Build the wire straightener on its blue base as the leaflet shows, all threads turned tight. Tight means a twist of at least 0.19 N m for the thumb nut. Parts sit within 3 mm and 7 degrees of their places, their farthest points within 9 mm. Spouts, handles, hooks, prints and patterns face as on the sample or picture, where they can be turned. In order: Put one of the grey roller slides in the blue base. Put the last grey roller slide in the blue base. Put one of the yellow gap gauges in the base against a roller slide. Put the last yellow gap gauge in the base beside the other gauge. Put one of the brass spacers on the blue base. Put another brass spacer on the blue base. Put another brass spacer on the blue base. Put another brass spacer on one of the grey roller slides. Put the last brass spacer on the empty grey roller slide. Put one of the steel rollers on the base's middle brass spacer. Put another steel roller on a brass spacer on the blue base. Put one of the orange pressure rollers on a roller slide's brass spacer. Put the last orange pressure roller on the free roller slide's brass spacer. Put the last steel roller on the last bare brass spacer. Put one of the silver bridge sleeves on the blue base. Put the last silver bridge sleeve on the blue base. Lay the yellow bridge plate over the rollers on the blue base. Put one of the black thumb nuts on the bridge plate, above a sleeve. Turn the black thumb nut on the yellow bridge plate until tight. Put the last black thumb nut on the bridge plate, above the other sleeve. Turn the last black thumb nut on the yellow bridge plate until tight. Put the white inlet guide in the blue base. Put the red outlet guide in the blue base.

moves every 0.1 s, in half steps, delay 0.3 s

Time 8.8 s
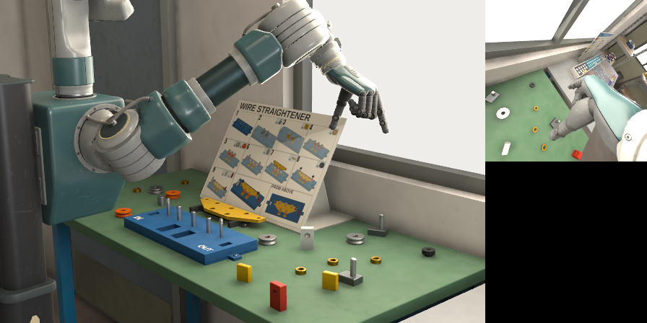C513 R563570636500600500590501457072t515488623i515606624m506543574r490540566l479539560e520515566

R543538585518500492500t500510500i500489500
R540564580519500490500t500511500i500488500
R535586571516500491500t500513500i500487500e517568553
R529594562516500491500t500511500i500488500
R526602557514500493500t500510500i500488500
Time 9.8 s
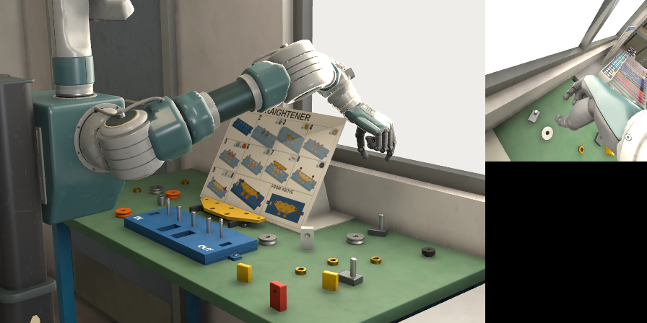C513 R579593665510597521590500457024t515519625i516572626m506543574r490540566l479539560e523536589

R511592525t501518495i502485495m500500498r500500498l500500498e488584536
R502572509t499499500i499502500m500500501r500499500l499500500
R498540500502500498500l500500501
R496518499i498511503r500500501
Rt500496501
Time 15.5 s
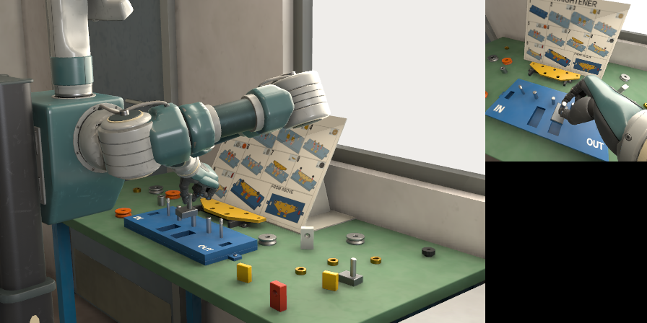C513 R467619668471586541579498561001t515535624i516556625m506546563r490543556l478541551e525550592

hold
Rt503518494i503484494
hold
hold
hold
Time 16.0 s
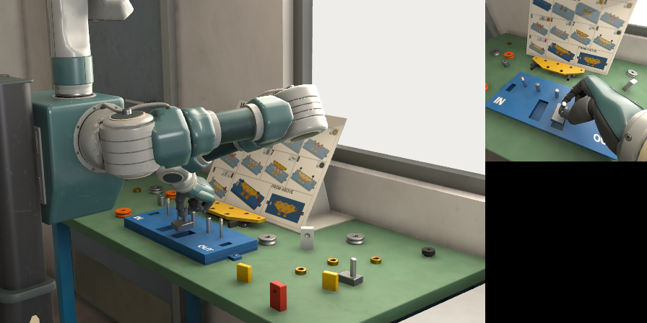C513 R464627668470586542578497563001t515535624i516556625m506546563r490543556l478541551e525556594

R498506500502498500500
R498514500
R498518498
R498512500
R500506498
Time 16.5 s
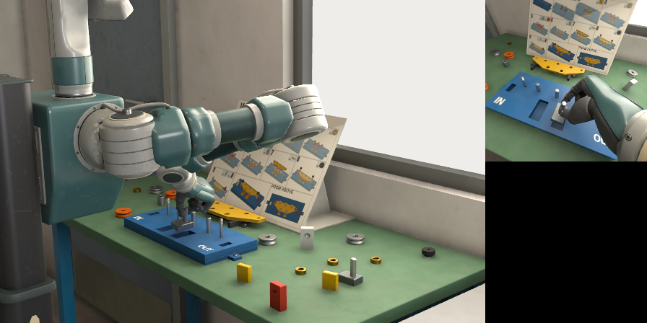C513 R464627668469586542578497563001t515535624i517557626m506546563r490543556l478541551e525556593

R501502496e507516487
R501500494e510522484
R501500494e510520482
Re507514487
R498502500
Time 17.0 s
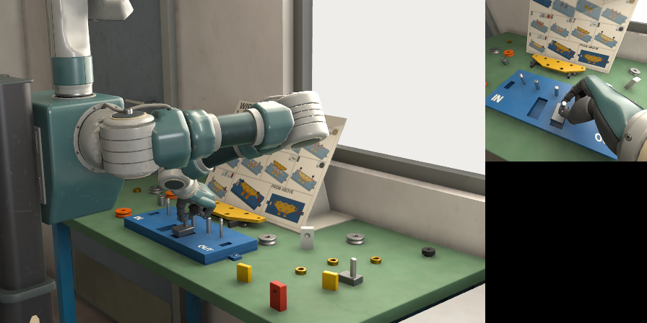C513 R465630667469585542577497563001t515535624i517557626m506546563r490543556l478541551e526560592

R498504502497500497500
R497504505493500494500
R495506511488500491500
R495506513484500490500
R495506513484500490500e482472533
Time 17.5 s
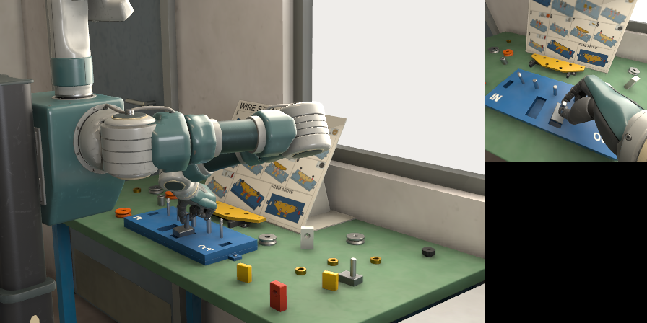C513 R465631667469586541577497563001t515535624i517557626m506546563r490543556l478541551e526563590

R495506511486498491500
R496506507490498492500
R497506505493500494500
hold
hold
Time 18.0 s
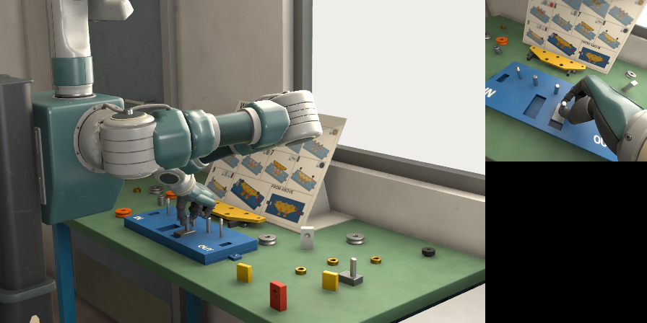C513 R465633669476592530577499564001t515535624i517557626m506546563r490543556l478541551e522558598

hold
hold
hold
R498500500
hold
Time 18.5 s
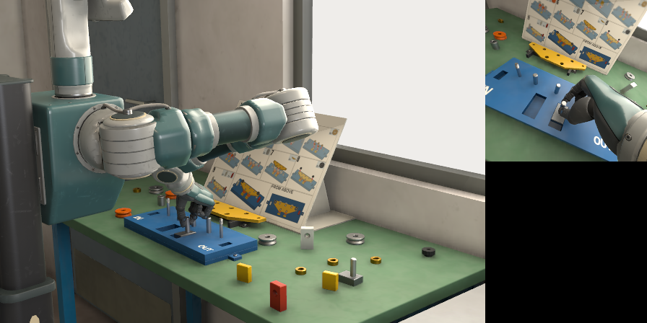C513 R465634670478594528577499564001t516535624i517557626m506546563r490543556l478541551e521558600

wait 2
R498502502t502509497i501491497
Rt500499500i500499500
Ri500501500
Rt500499500i500502500
Rt500499500i500503500
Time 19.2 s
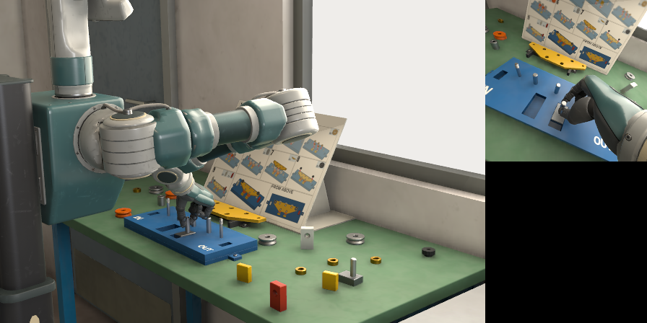C513 R465634670478594528577499564001t516535624i517557626m506546563r490543556l478541551e521558600

Rt501498500i500503500
Rt500495500i499507500m500498503r500498504l500500502
Rm500499504l500499503
Rt500498500m500499507r500498507l501498506
R496498499
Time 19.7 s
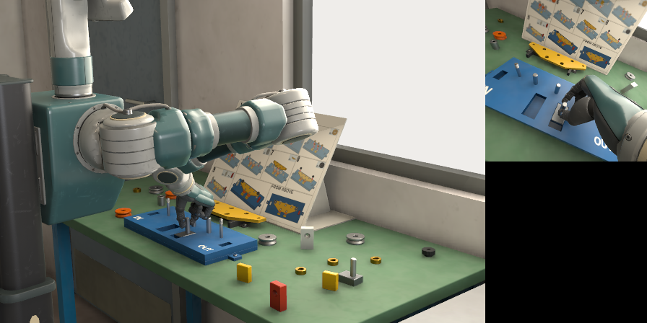C513 R465634670478594528577499564006t515531625i517560626m506546563r490543556l478541551e521558600

R498484498t500501500m500500502r500500504l500500503
R503468495m500500502r500500502l500500502
R522448482499494496500m500500502r500500502l500500502e518452463
R544438467497488493500t500499500e526436436
R566452451496484491500m500500502e542440403
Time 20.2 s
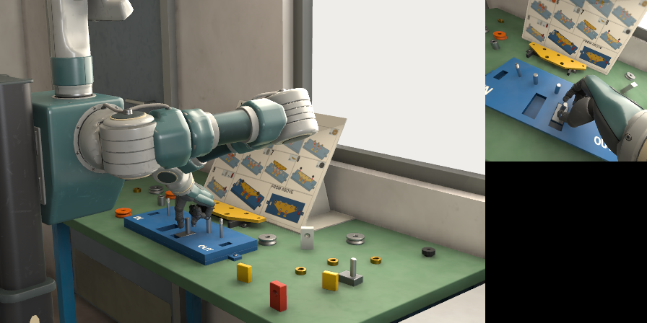C513 R465633670478594528577499564012t515528625i516566626m506544570r490541564l479539557e521558600

R581476438496482489500m500500502r500500501e542460384
R588492434496480489500e539474371
R590496434496478489500m500500501e527478369
R588498434494478489500e517480369
R588500434494478489500e510496363
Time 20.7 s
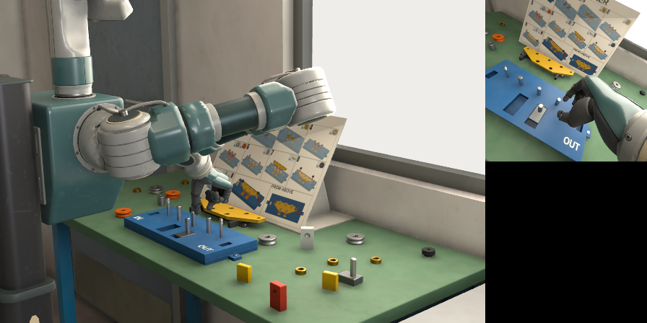C513 R476623662480595524571497570012t515528625i516566626m506544573r490541565l478539559e528546582

R588500434494478489500e506522354
R590500434494478489500e495540357
R590500434494478489500e485546364
R590500434494478490500e476542378
R588498434494476490500e469532391
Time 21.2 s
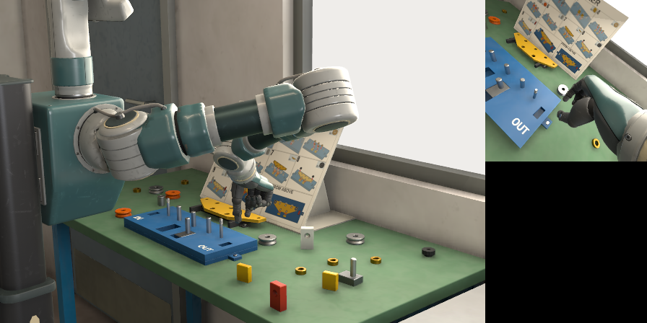C513 R501622643486598517555493583012t515527625i516566626m507544574r490541566l478539559e533544548

R588500434494476490500e467528411
R588500434492476490500e468526423
R590498434492476490500e471518438
R588500434492476490500e474514451
R588500436492476490500e481510467
